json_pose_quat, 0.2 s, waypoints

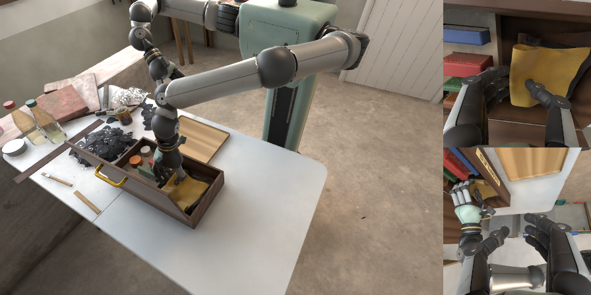R 467 -148 241, 8 75 -66, -100 4 -7, 26, tips 0 -23 145, 23 21 147, 0 21 147, -23 22 146. L 657 -41 59, 15 -4 -99, -18 98 -6, 26, tips 0 23 145, 23 -21 146, 0 -21 146, -23 -21 146. Base. Camera 885 418 729, -49 -46 -74, -64 77 -4
{"right": {"position": [0.467, -0.148, 0.241], "rotation": [0.319, -0.643, 0.645, 0.261], "gripper": 0.026, "thumb": [0.000, -0.023, 0.145], "index": [0.023, 0.021, 0.147], "middle": [0.000, 0.021, 0.147], "ring": [-0.023, 0.022, 0.146]}, "left": {"position": [0.657, -0.041, 0.059], "rotation": [0.073, -0.092, 0.993, -0.025], "gripper": 0.026, "thumb": [0.000, 0.023, 0.145], "index": [0.023, -0.021, 0.146], "middle": [0.000, -0.021, 0.146], "ring": [-0.023, -0.021, 0.146]}, "base": [0.000, 0.000, 0.000]}

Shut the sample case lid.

{"right": {"position": [0.467, -0.147, 0.241], "rotation": [0.319, -0.644, 0.645, 0.260], "gripper": 0.027, "middle": [0.000, 0.022, 0.146]}, "left": {"position": [0.658, -0.040, 0.071], "rotation": [0.076, -0.092, 0.992, -0.028], "gripper": 0.027, "thumb": [0.000, 0.024, 0.144], "index": [0.023, -0.021, 0.147], "middle": [0.000, -0.022, 0.146]}}
